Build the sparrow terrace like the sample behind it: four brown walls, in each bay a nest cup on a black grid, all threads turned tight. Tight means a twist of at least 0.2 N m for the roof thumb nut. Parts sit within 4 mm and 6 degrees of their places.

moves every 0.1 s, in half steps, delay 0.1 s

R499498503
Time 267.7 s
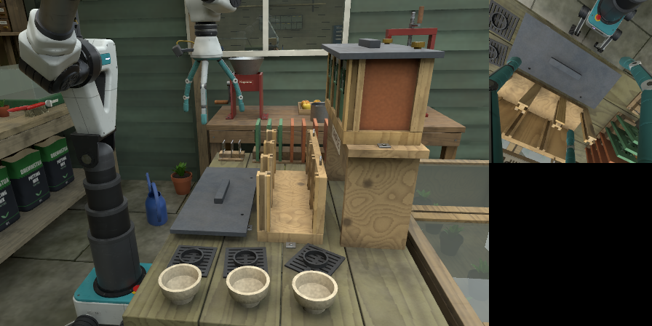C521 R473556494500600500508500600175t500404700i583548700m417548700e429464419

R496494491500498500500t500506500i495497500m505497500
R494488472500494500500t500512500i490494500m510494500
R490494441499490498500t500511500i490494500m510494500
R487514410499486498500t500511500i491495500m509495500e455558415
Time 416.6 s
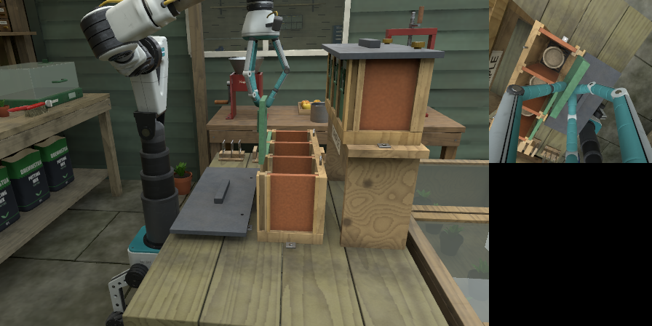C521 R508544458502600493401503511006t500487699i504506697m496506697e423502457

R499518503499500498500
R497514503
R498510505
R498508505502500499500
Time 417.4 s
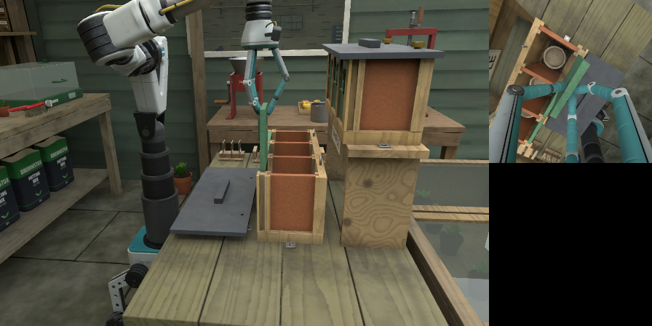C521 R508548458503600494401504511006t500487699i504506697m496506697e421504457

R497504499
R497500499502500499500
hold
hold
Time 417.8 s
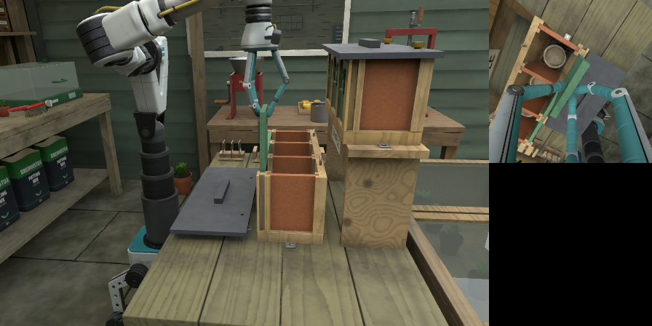C521 R508550458503600496401504511006t500487699i504506697m496506697e421505456

hold
R497516499504500498500
R498538494506500498500
R495566493
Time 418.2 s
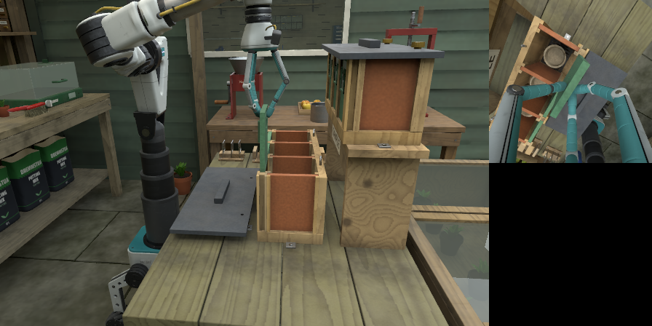C521 R508550458504600497401504511006t500487699i504506697m496506697e421505456

R495586493504500498500
R497602499
R498614501e483524496
R497616503e487524495
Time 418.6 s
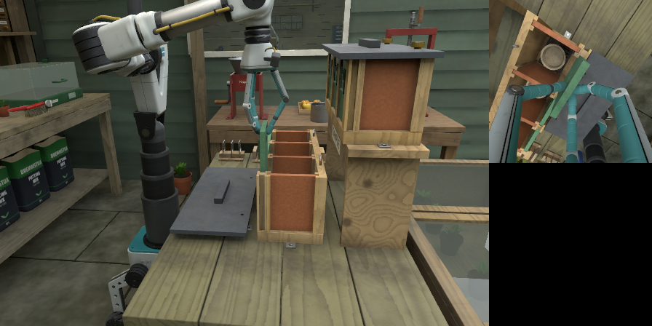C521 R508562456504600499401504511006t500487699i504506697m496506697e418510455

R496610502
R497590503
R497568503t500516494i487490493m513490493
R499540503500500500500t500505498i496497498m504497498
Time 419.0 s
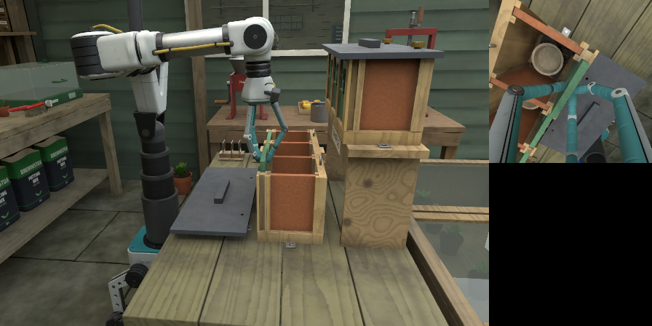C521 R508580456504600499401504511006t500487699i504506697m496506697e416513455

R497520503t500499500i501500500m499500500
Rt500499500i501500500m499500500
Rt500499500i501500500m499501500
Rt500498500i502501500m498501500
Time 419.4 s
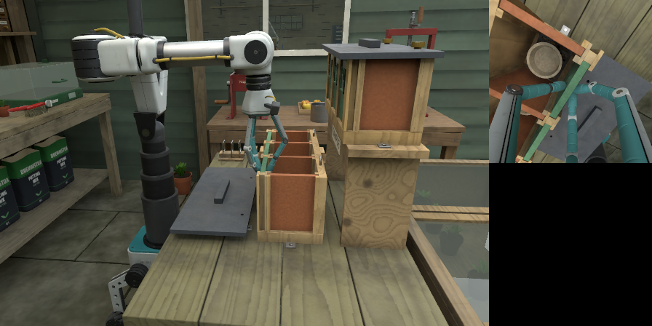C521 R508585457504600499401504511011t500484699i506508697m494508697e416514454

Rt500495500i507503500m493503500
Rt500492500i511504501m489504501
Rt500495500i510503502m490503502
R498492501
R498472501i503500501m497500501
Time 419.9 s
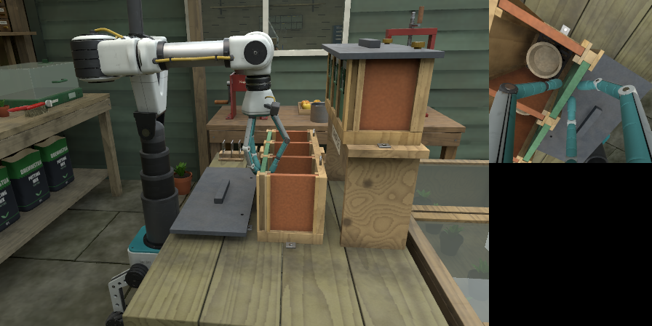C521 R508586457504600499401504511029t500477699i516511698m484511698e415515454

R499448507t500502500i500499500m500499500
R494426533t500504499i496497499m504497499
R491418565t500512497i484490495m516490495
R484434600t500502500i498498500m502498500
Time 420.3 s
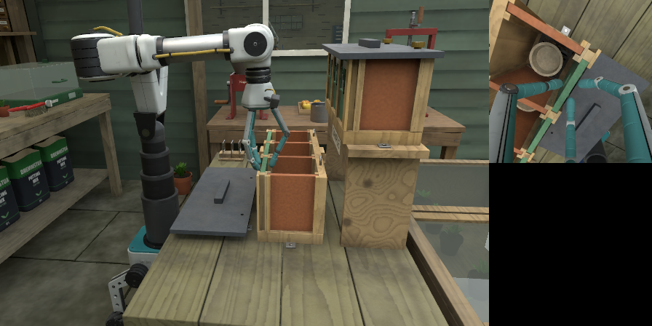C521 R508580457504600500401504511028t500479699i517510699m483510699e416514455

R481456628t500497502i506503502m494503502
R479480644501500502500t500494502e512488503
R478494651e522484506
R477502654502500504500
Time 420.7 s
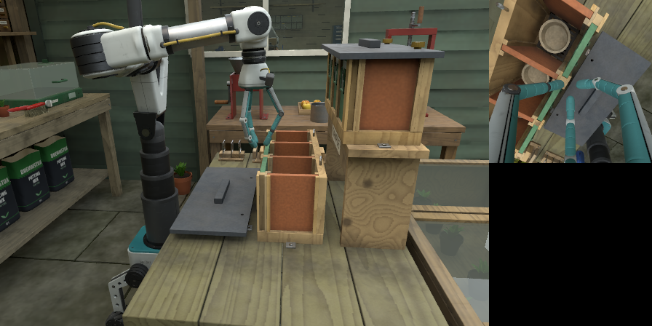C521 R506572474504600499401504511026t500480700i517509699m483509699e417512455

R477506654
R477510654
R478514653
R478516653e561474520
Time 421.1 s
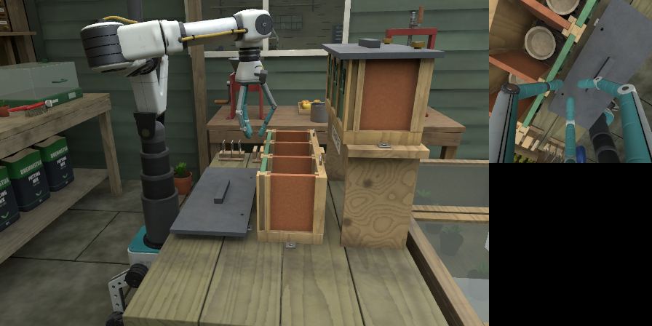C521 R503573498503600499401503511028t500479700i518510699m482510699e423508456

R477520654e567470524
R476522652501500502500
R476522652
R478524651
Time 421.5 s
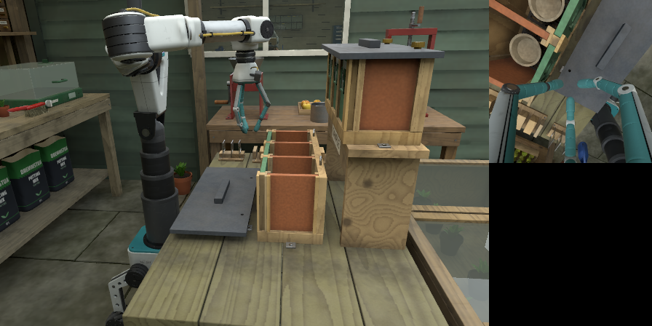C521 R500576522503600499401503511028t500479700i518510699m482510699e434503460

R478526651503500501500e601476557
R478530651e605478568
R477532649503500501500e607480576
R477534649e609484586
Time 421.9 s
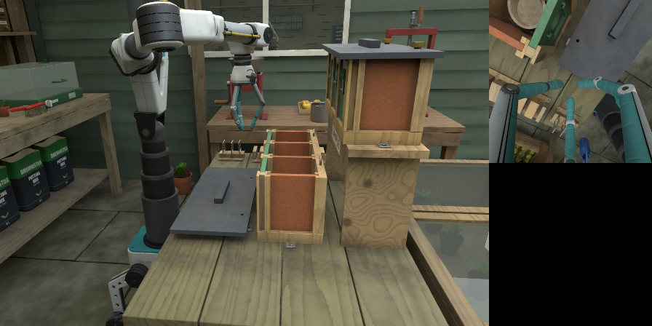C521 R496580545502600499401502511028t500479700i518510699m482510699e451499470

R479536648501500502500e611490596
R478540647e608496604
R477548645e603502615
R478558638503500501500e594516612
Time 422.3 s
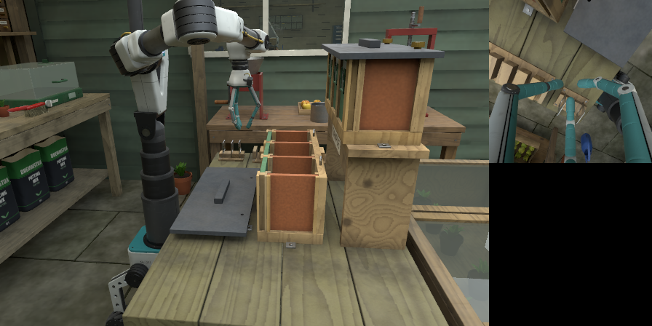C521 R493586568501600499401501511028t500479700i518510699m482510699e470496485

R480568626e583524612
R485570591503500501500
R489566555
R495546524
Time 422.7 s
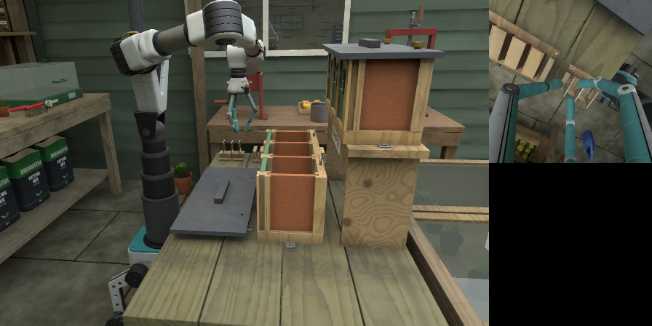C521 R490596588500600499401500511028t500479700i518510699m482510699e484498504

hold
hold
hold
hold
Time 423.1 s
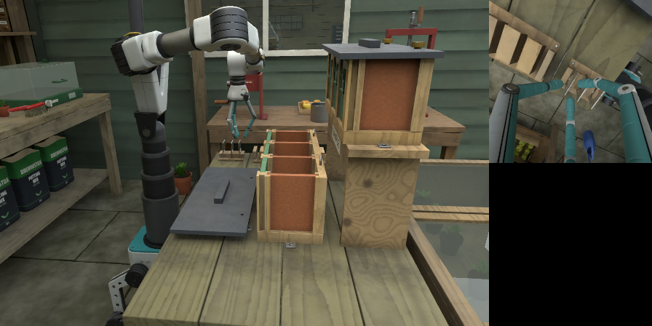C521 R490602591500600500401500511028t500479700i518510699m482510699e487501507

R497516503
R497534503
R497550503
R499550503
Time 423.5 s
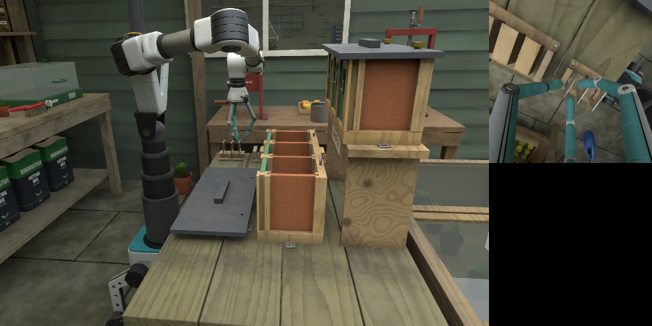C521 R490605591500600500401500511028t500479700i518510699m482510699e487502507

R499536503
hold
hold
Rt500503500i498499500m502499500
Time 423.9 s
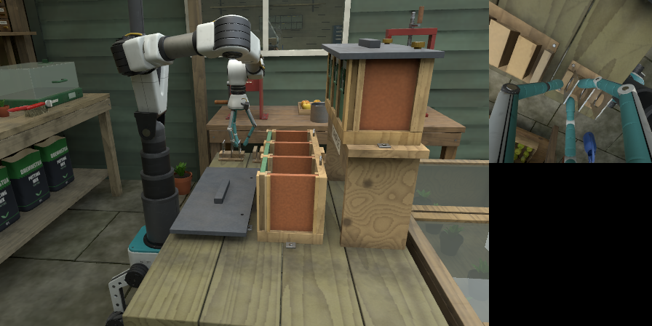C521 R490611591500600500401500511028t500479700i518510699m482510699e489506508

Rt500505500i496498500m504498500
Rt500505500i496498500m504498500
Rt500505500i496498500m504498500
Rt500505500i496498500m504498500
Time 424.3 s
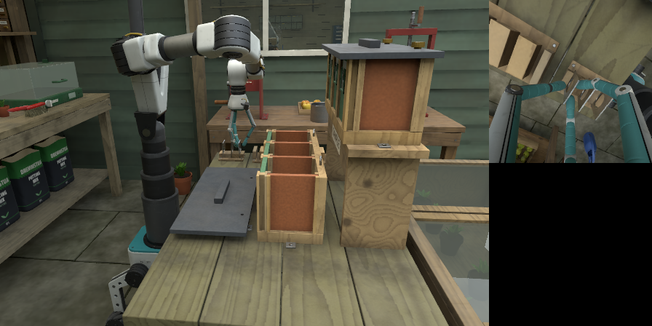C521 R490611591500600500401500511019t500485700i514508699m486508699e489507508

Rt500505500i496498500m504498500
Rt500505500i496498500m504498500
Rt500505500i496498500m504498500
Rt500505500i496498500m504498500
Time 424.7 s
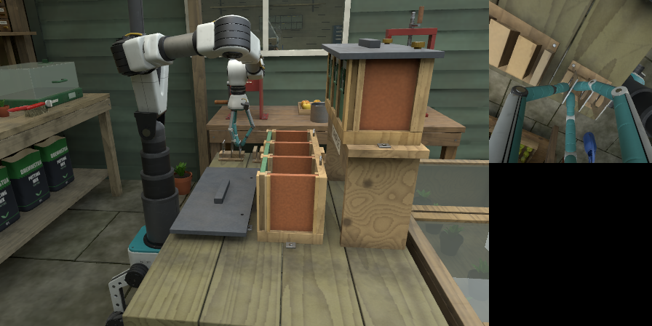C521 R490611591500600500401500511007t500491700i509505699m491506699e489507508

Rt500500499i500499500m504497500
Rm504496500
Ri501500500m505496500
Rt500509498i492495497m506496497
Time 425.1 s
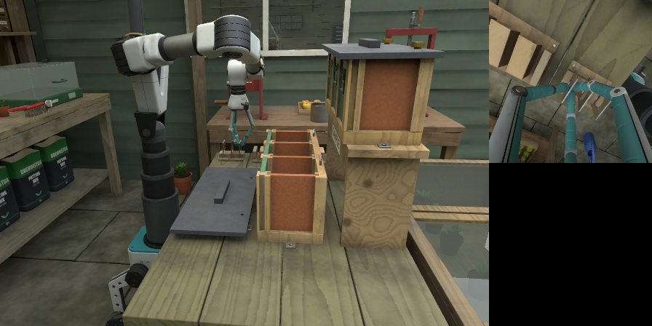C521 R490611591500600500401500511004t500491699i508505700m495504700e489507508

Rt500516495i484491493m512492493
Rt500519493i480488490m517488490
Rt500517493i482487491m517487490
Ri481488491
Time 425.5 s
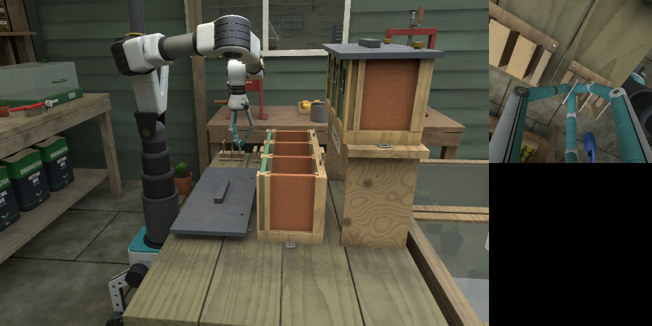C521 R490611591500600500401500511000t500494699i505504698m497504699e489507508

Rt500516494
Rm517486491
hold
hold
R496480502
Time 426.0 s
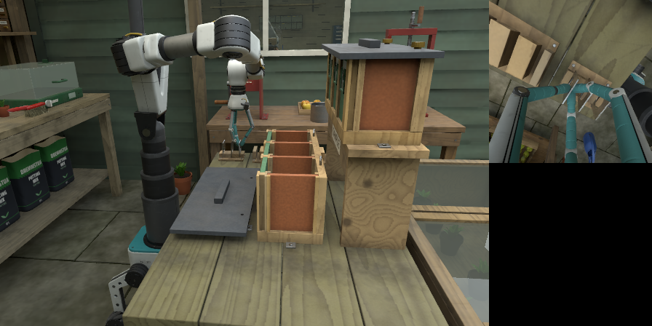C521 R490611591500600500401500511000t500494699i505504698m497504699e489507508

R498458501
R499436498
R501424491498500501500
R507412466496500500500e466448462
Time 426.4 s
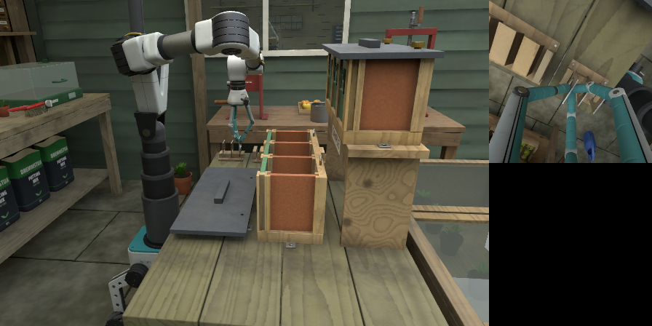C521 R490605591500600500401500511000t500494699i505504698m496504699e488504507

R515402439493500499500
R521400413491500499500
R527402395491500499500
R528410383491500499500i482488491m516485490
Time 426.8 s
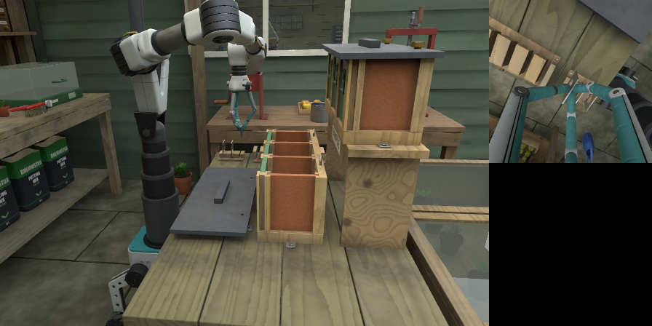C521 R493591581501600497401501511000t500494699i504504698m496504699e482496500

R530414378490500498500
R532420376488500498500e416482416
R533424373488500498500e416484425
R534430372488498498500e415486430
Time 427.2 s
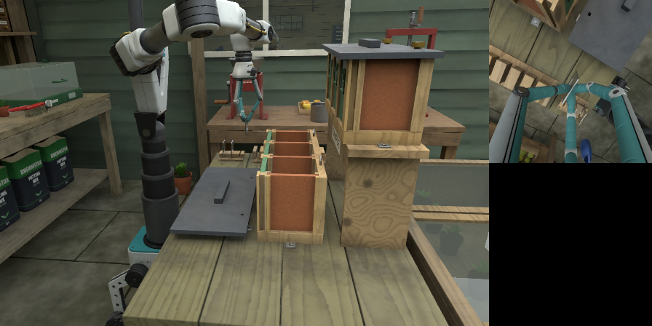C521 R498578561502600492401503511000t500494699i504504698m496504699e469492486

R534434370488498498500
R534440366488500498500
R534448366488500498500
R534470370490500498500
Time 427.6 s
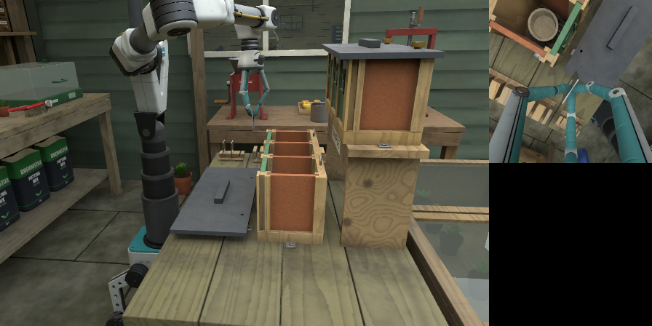C521 R504568540503599487401504510000t500494699i504504698m496504699e456490476

R531494384490500498500
R528518418
R528532453
R521528482
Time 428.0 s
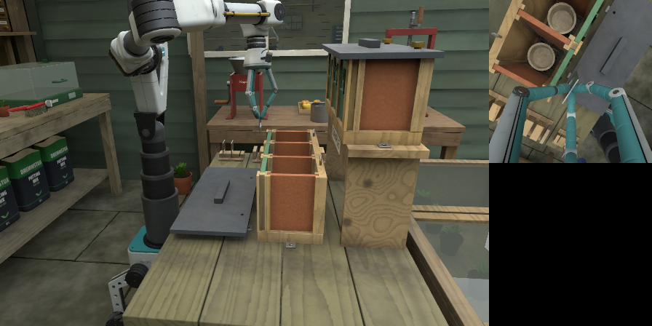C521 R509567522503599483401505510000t500494699i504504698m496504699e448494469

hold
hold
hold
hold
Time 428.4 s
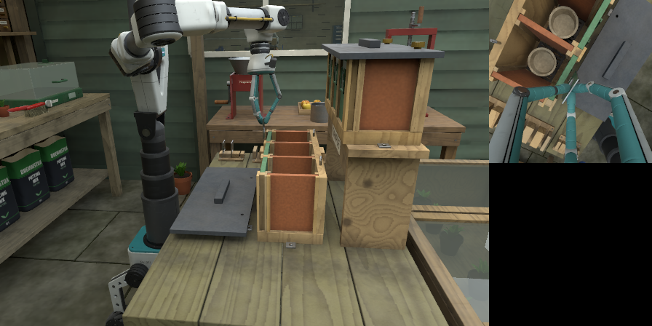C521 R511570520503598482401505510000t500494699i504504698m496504699e448495469

R506506504497498499500e503498503
R512514503497496499500e506498504
R513518505
R510518502t501516494m516484490
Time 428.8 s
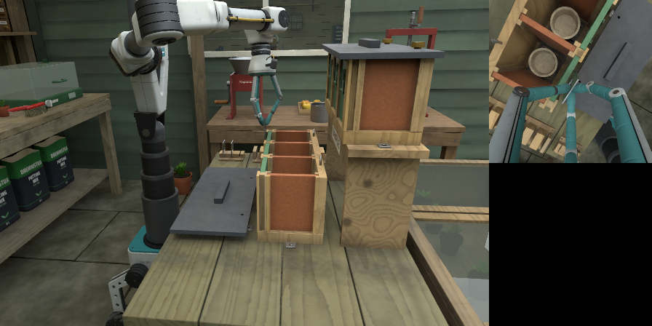C521 R513572521504598482401506509000t500494699i504504698m496504699e449495469

R503518503
R501516502502500499500
R499512507504500498500
R499508507508500499500
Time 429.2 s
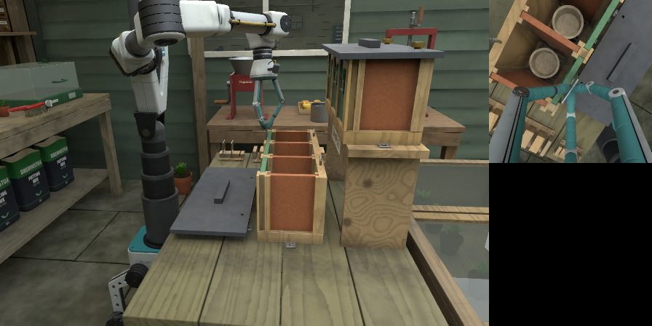C521 R514575521504598482401506508000t500494699i504504698m496503699e450495470

R497506503514500498500
R498506494519500498500
R497508488522500499500
R499508487518500501500
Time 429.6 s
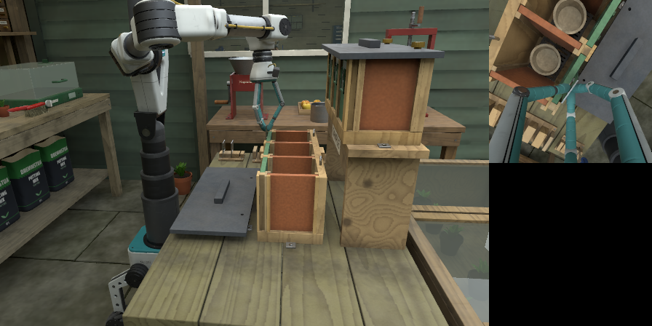C521 R514576521505599489401506509000t500494699i504504698m496503699e448498468

hold
hold
R499498503502500499500
hold
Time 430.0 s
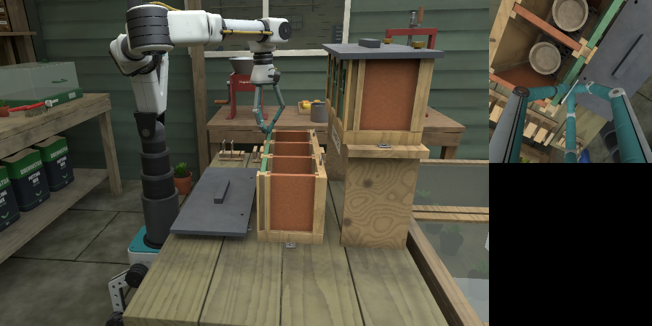C521 R514578520504600495401504509000t500494699i504504698m496503699e444501465

hold
R497502499504498500500
R498506496509498501500
R498508494512498502500
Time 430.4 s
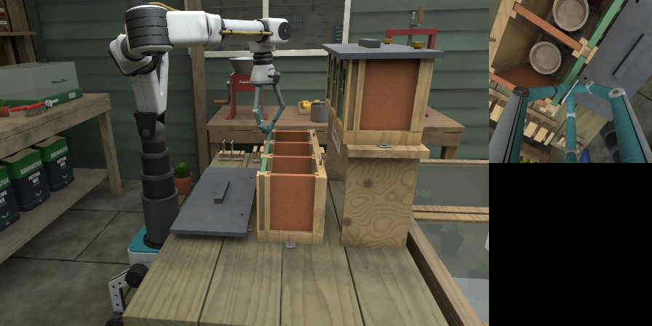C521 R514578520504600497400505509000t500494699i504504698m496503699e444501465

R498508494512498502500t501512495i487491494m512488493
R497506499t500504499i495497498m504496498
R498504501t500499500i501500500m499500500
R498502501t500499500i501501500m499501500
